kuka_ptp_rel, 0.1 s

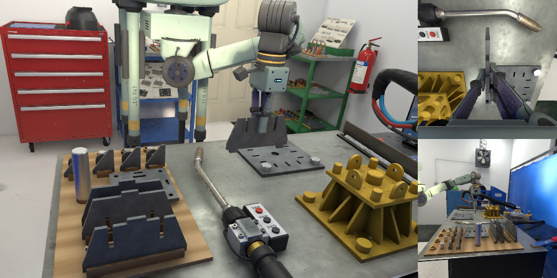R joints -67 108 72 107 67 101 46, 663 78 166, 1 0 -100, -100 1 -1, 6. Torso joints 591. Base. Camera 1265 -314 432, -84 36 -40, 36 93 8

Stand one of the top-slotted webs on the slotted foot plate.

PTP_REL {A1 -3.37, A2 -0.91, A3 -0.41, A4 1.19, A5 0.45, A6 0.29, A7 2.26}
GRIP(0.4)
